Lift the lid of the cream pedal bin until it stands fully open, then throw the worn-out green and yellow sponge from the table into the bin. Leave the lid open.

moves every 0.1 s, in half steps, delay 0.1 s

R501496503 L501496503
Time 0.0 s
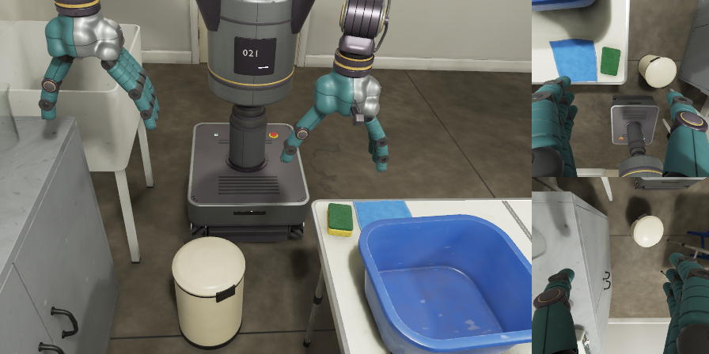C540 R411634465500600501600500508202t500381732i537616735m500616735r463616735e406490562 L553658466500600501400501493201t500620732i537383734m500383734r463383734e569501553

Rt500512505i500494503m500494503r500494503
Rt500550516i500470511m500470511r500470511
Rt500603513i500435516m500435516r500435516
Rt500642489i500421512m500421512r500421512
Rt500639462i500429504m500429504r500429504
Ri500458499m500458499r500458499
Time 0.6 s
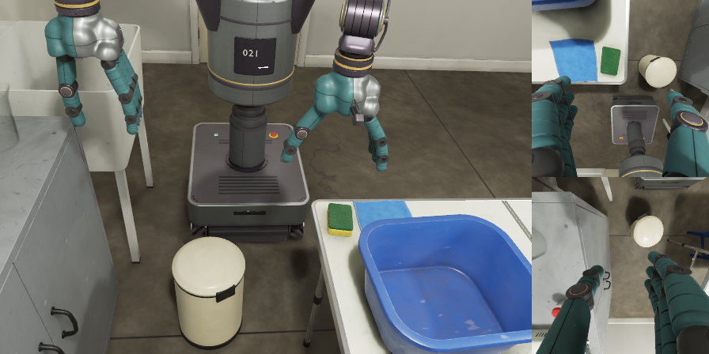C540 R411634465500600501600500508027t500493744i537548751m500548751r463548751e406490562 L553658466501600501400501492201t500620732i537383734m500383734r463383734e569501553

Rt500539478i500488499m500495500r500488499
Rt500515491i500498498m500485499r500498498
Rt500508493i500485486m500461484r500485486
Rt500487499i500488459m500455457r500488459
Rt500479498i500499433m500468431r500499433
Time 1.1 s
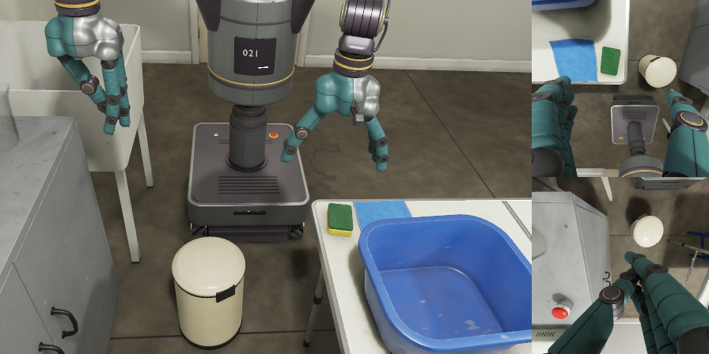C540 R411634465500600501600500508000t500529729i537505733m500544745r463505733e406490562 L553658466501600501400501492201t500620732i537383734m500383734r463383734e569501553

Rt500470502i500512442m500475434r500512442
Rt500467510m500472442
Rt500480507m500481463
Rt500491502i500503496m500499490r500503496
Rm500500497
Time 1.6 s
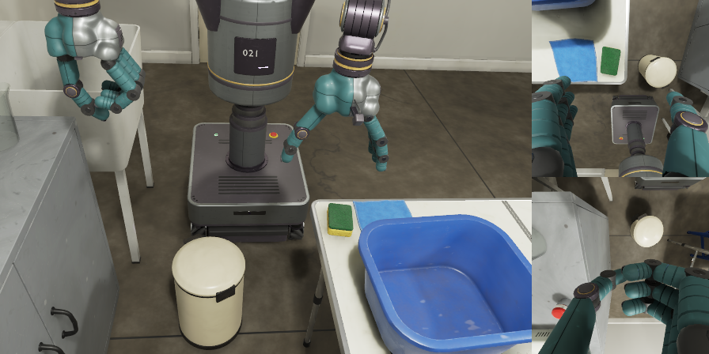C540 R411634465500600501600500508000t500501730i537517675m500521677r463517675e406490562 L553658466501600501400501492201t500620732i537383734m500383734r463383734e569501553

R507508511498504499500t500498501m500499498
R516528527496510495500
R523552546495514492500t500501501m500499499
R526570557492520490500m500499499
R527584562491522487500m500499499
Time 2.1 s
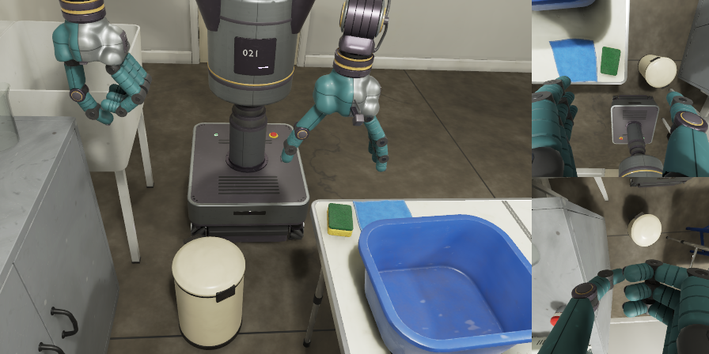C540 R415642471504600498600496500000t500498731i537518673m500520674r463518673e404489564 L553658466501600501400501492201t500620732i537383734m500383734r463383734e569501553

R526588564491524487500m500499499
R524590563492524486500
R523590562492524486500t500501500m500499500
R518592561492524486500m500499500
R518594561490522486500
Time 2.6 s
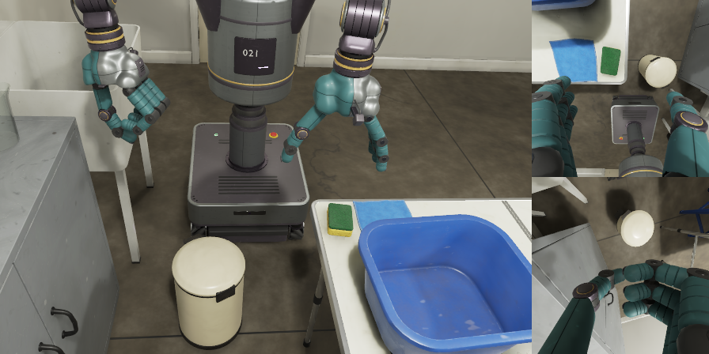C540 R421667486513599489596485478000t500499731i537518673m500519673r463518673e399493563 L553658466501600501400501492201t500620732i537383734m500383734r463383734e569501553

R518596561490522486500
R517596558491524487500
R517598556492524486500
R517598556492524486500
R514598556491524487500
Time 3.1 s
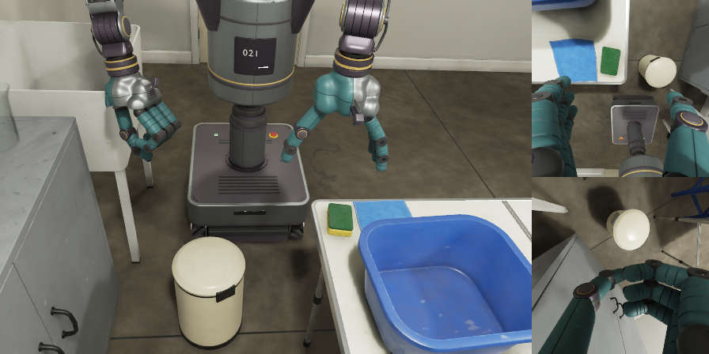C540 R426696502521595477585471457000t500500731i537518673m500518673r463518673e390509557 L553658466501600501400501492201t500620732i537383734m500383734r463383734e569501553

R513598554491522487500
R513600554490522486500
R513602551490524486500e425634500
R513602551491524487500e425642510
R512602548491524487500e433648517
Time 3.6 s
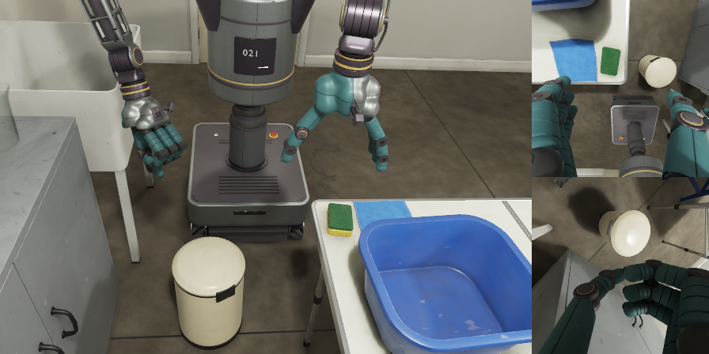C540 R430723514525590465571458443000t500500731i537518673m500518673r463518673e374539555 L553658466501600501400501492201t500620732i537383734m500383734r463383734e569501553

R512604545490524486500e434656529
R512604545490524486500e439662540
R510604544490524486500e445662553
R511604542491524487500e455664564
R509606539490524489500
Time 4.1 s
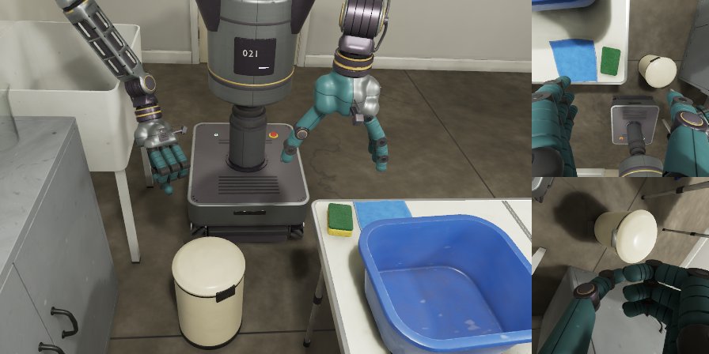C540 R432748524526585454553448433000t500500731i537518673m500518673r463518673e359578565 L553658466501600501400501492201t500620732i537383734m500383734r463383734e569501553

R494498501500500500500 L501498503
R509496496 L497496501
R500498496
L500498500
hold
